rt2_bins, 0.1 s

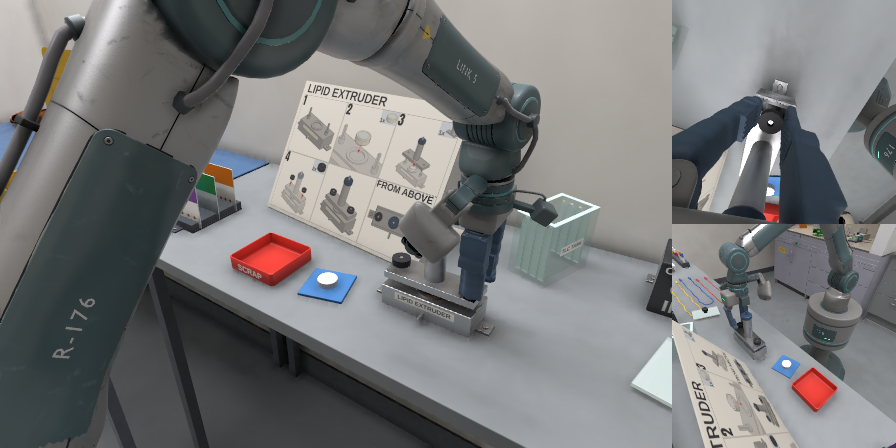R 553 -291 77, 1 1 -100, -94 35 0, 29. Camera -7 -267 473, 84 26 -47, 28 -96 -4

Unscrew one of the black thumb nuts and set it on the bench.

0 129 126 128 128 128 173 202
